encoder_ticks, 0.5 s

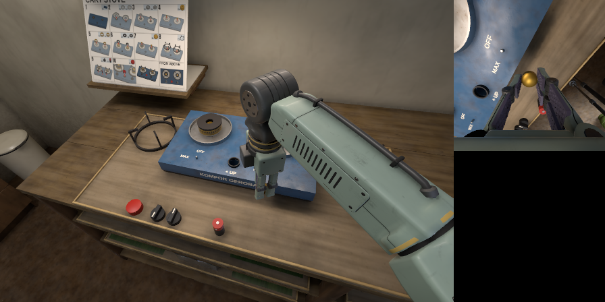R joints 49 99 -80 117 103 -95 -73, 646 72 109, 0 -1 -100, -62 -79 1, 28. Torso joints 618. Base. Camera 390 -68 554, 49 46 -74, 62 -78 -8
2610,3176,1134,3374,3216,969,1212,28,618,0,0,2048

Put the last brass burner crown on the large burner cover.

2390,3206,1116,3194,3222,960,1255,18,618,0,0,2048
